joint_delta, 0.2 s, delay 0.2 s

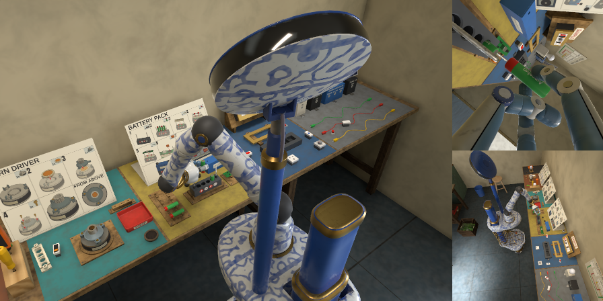R joints -34 37 0 117 -74 72 153, 501 18 158, 42 -82 -40, 19 -35 92, 23, tips 0 28 103, 15 6 151, -14 4 151. Torso joints 531. Base. Camera -480 571 1138, 64 -45 -62, -57 -82 0

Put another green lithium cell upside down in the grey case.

R493589496477492484547485t500500500i486498495m514497495 B500500500
